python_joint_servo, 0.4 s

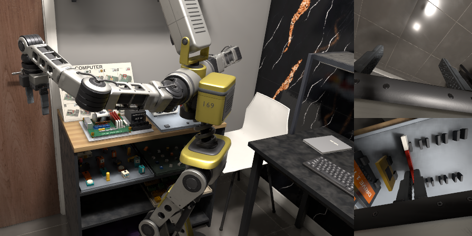R joints 71 102 -98 90 94 -63 -64, 258 -596 53, 0 -1 -100, -78 63 0, 6. L joints 122 68 -102 81 -81 109 -98, 432 444 332, 0 0 -100, -92 38 0, 110. Torso joints 406. Base. Camera -401 1227 798, 34 -84 -41, -91 -40 7
right.servo_j([1.242, 1.772, -1.717, 1.568, 1.639, -1.101, -1.113])
right.gripper.move(0.006)
left.servo_j([2.126, 1.182, -1.788, 1.421, -1.407, 1.898, -1.718])
left.gripper.move(0.110)
torso.move(0.406)
base.move(0.000, 0.000, 0.000)

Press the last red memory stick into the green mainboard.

right.servo_j([1.254, 1.799, -1.665, 1.591, 1.633, -1.166, -1.113])
